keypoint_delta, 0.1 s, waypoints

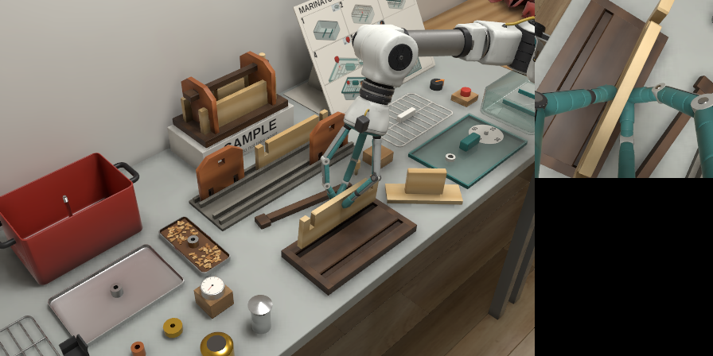R 116 769 867, -29 90 -32, -66 5 75, 6, tips 0 -14 199, 7 5 198, -2 5 199. Base. Camera 865, -2 63 77, 100 3 0

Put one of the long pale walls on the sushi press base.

R499512503504500496498501504t500519494i488489494m512480491 B500500500
